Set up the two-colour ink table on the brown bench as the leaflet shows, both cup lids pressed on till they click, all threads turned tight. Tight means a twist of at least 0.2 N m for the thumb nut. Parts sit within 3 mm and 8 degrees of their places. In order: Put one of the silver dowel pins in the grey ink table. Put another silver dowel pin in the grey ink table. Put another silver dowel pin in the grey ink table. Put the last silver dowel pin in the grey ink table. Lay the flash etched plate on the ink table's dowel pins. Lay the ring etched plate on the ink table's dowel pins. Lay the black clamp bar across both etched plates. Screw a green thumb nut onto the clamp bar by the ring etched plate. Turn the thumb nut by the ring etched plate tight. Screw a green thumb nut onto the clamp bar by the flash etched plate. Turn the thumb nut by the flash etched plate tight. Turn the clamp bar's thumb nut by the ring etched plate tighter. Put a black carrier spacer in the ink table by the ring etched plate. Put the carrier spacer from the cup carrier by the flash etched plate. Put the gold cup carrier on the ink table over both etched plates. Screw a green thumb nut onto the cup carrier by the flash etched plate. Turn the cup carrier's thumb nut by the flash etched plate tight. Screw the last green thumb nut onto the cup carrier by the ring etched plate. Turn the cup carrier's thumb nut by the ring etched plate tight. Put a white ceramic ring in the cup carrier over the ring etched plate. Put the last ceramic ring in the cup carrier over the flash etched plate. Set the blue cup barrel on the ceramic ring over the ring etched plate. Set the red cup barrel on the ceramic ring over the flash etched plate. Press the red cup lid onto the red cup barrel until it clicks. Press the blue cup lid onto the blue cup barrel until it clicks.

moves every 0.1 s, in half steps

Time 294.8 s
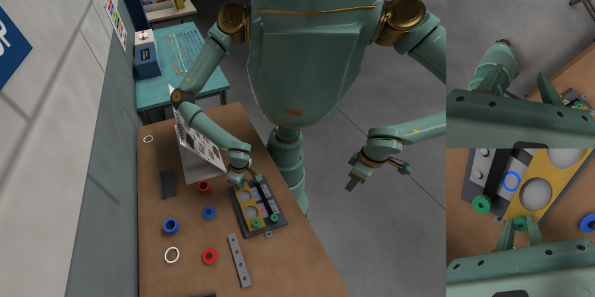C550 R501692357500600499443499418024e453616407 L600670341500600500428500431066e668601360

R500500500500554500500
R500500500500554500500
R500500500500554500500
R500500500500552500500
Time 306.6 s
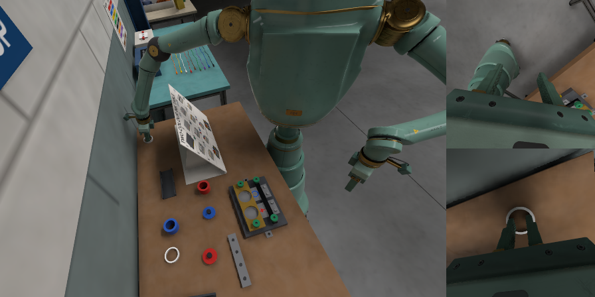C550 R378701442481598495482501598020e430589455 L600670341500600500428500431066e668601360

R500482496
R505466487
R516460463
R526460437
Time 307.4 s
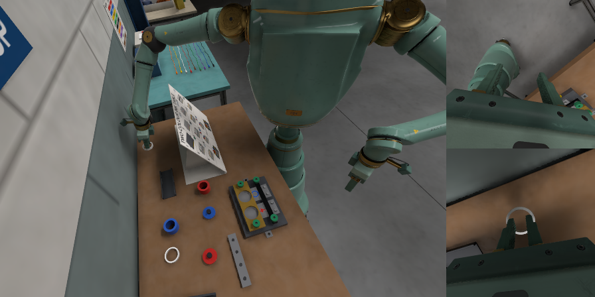C550 R389689416481598496482500598020e428580456 L600670341500600500428500431066e668601360

R538486407
R539486405e498514462
R539486405500498500500
R538486402
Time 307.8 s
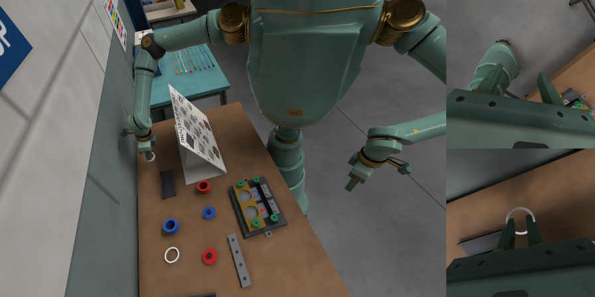C550 R397686395481598496482501598020e428583448 L600670341500600500428500431066e668601360

R541488406500494500500
R539486405500488500500
R539486405500486500500
R540486403498486499500
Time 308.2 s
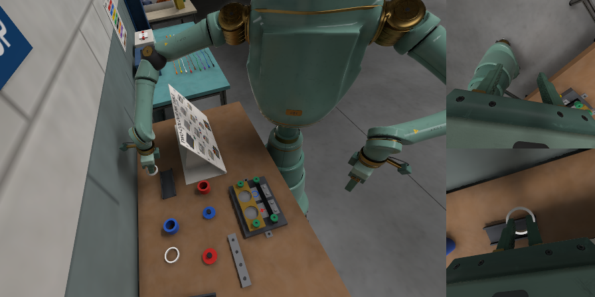C550 R406683374482598495474500597020e429588437 L600670341500600500428500431066e668601360

R541486406497486501500
R544486405499486502500
R551488412500486500500
R558490416500486500500e523508435
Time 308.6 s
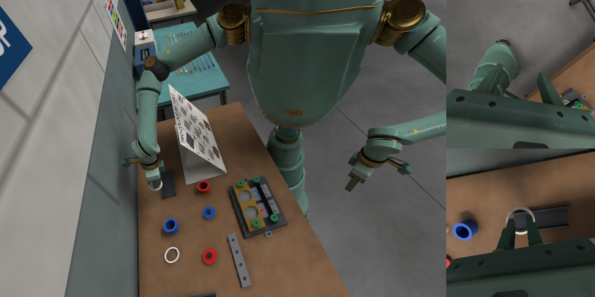C550 R416680354482598492464501593020e433592423 L600670341500600500428500431066e668601360

R568492428500486500500
R580494435500486500500
R589498451500486500500
R596498464499486502500
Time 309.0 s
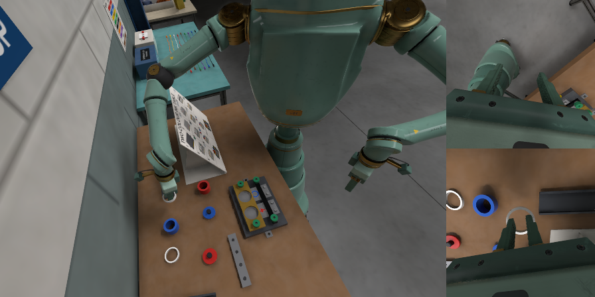C550 R434679341483598490454501589020e438594412 L600670341500600500428500431066e668601360

R600502480499486502500
R601506492500486500500
R604508503501486498500
R603508509500488500500e512506482
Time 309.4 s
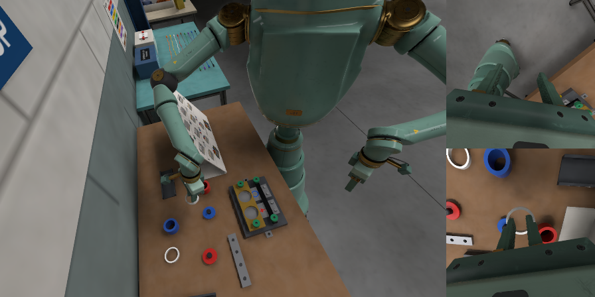C550 R457681339484598489445500583020e441596407 L600670341500600500428500431066e668601360

R602508514498486499500
R602508514500486500500
R602510514501486498500
R603512512501486498500
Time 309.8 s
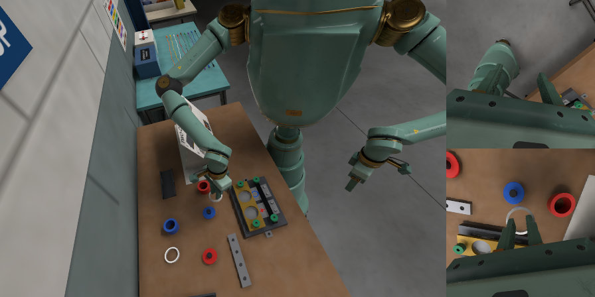C550 R477683342485598487437501578020e446599402 L600670341500600500428500431066e668601360

R601512513500486500500
R598514513500488500500
R587518512500488500500
R570518509500490500500e537516475
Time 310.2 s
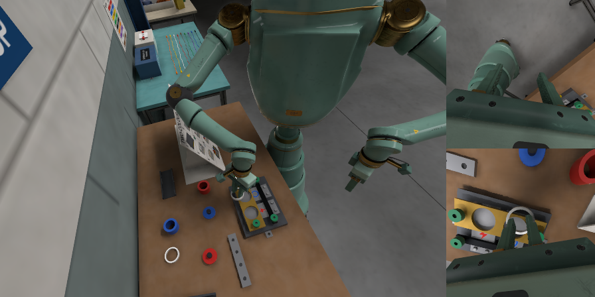C550 R500687344486598486429500571020e454605395 L601670341500600500428500431066e668601360

R547518506500494500500
R526516503
R511512504501498498500
hold
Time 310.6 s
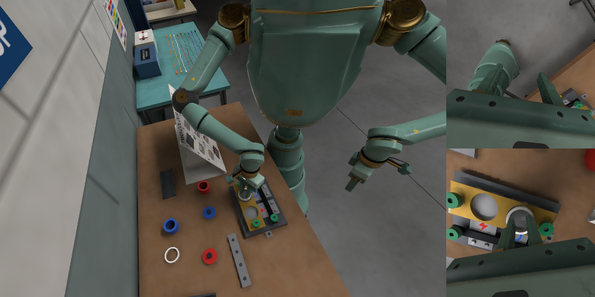C550 R505690345487598486428500569020e459607393 L600670341500600500428500431066e668601360

hold
hold
hold
R501502498
R501504498498500499500
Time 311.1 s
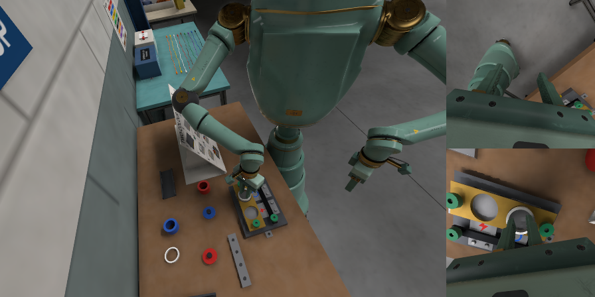C550 R505690345487598486428501569020e459607393 L600670341500600500428500431066e668601360

R501506498
R500506500
R500506500
R500506500
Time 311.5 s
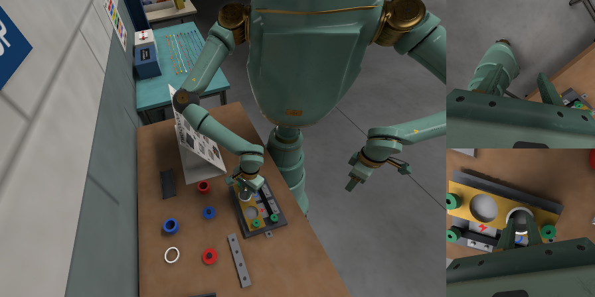C550 R505692344487598485428501569020e460608393 L600670341500600500428500431066e668601360

R500508500
R499508502
R499508502
R500508500
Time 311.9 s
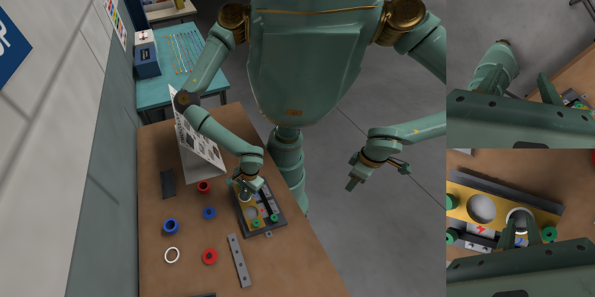C550 R505694345487598485428501569020e460609393 L600670341500600500428500431066e668601360

R500508500
R500506500
hold
hold
R500504500500500500490
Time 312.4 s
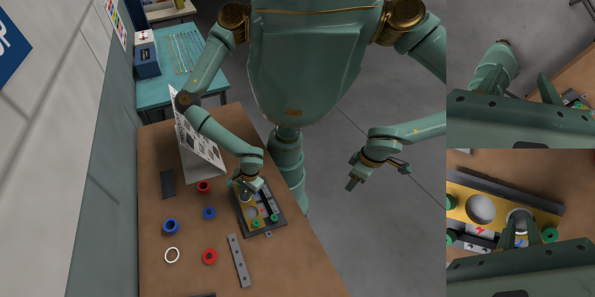C550 R505695344488598485428501569020e461610393 L600670341500600500428500431066e668601360

R500504500500500500490
R500504500500500500490
R502498501500500500489
hold
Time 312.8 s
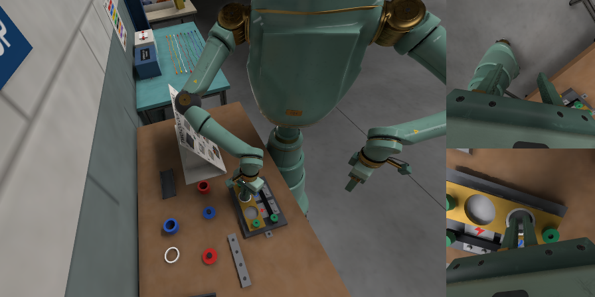C550 R505695344488598485428501569010e461610393 L600670341500600500428500431066e668601360

hold
R500496500
R498482499
R499462502
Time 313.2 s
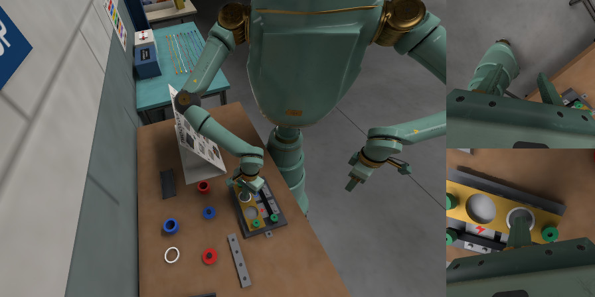C550 R505693344488598485428501569000e460609393 L600670341500600500428500431066e668601360

R501440503501498498500
R500424504505496496500
R501412510508492493500
R500406516510488494500
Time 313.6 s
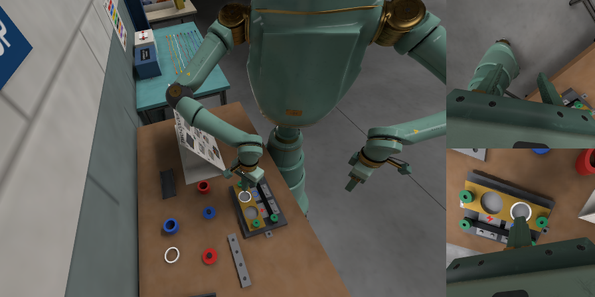C550 R505678346491599487425502567000e454601393 L600670341500600500428500431066e668601360

R499404522511488492500
R500408525511488492500
R501414528513488493500
R500420525513490493500
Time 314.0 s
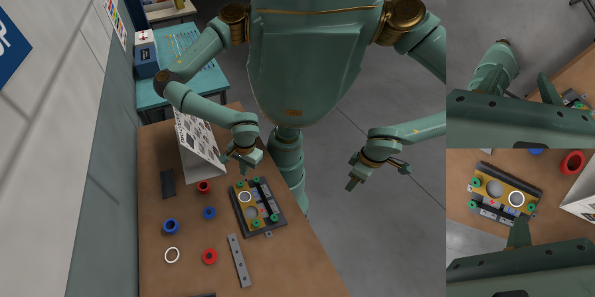C550 R505660350496600493420502560000e448590394 L600670341500600500428500431066e668601360

R500436521510492494500
R500454516506494497500
R500474509
hold
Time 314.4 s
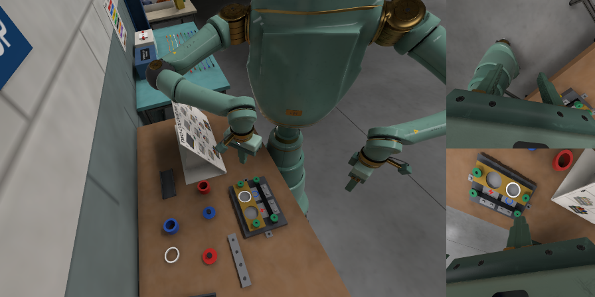C550 R505647354500600498417501556000e445583395 L600670341500600500428500431066e668601360

hold
hold
B501501497
B503503489
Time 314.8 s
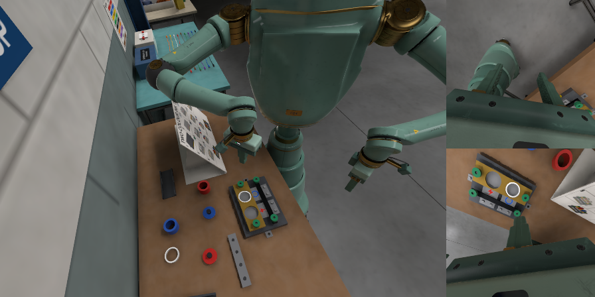C550 R505647354500600499417501556000e445583395 L600670341500600500428500431066e668601360

B506507477
B509511465
B512514454
B515517444
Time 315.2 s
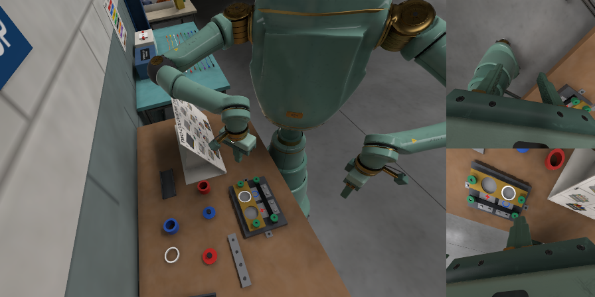C550 R500647356500600499423501564000e445583403 L594670333500600500421500438066e663601345

B517519435
B518520431
B520521426
B520522425
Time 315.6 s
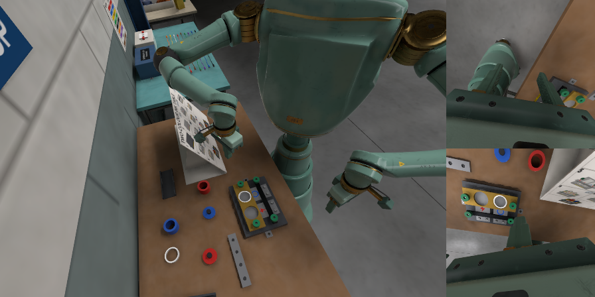C550 R492647361500600499436501577000e447583419 L580670321500600500411500454066e648601316

B520522425
B520521428
B519520431
B516518438
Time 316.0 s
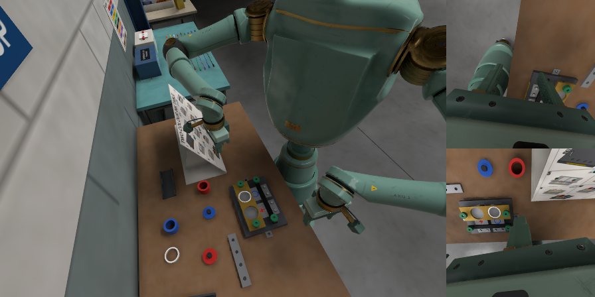C550 R482647369499600499458501591000e452583434 L557670308500600500403500477066e626601290

B514516446
B512513457
B509511467
B505507479
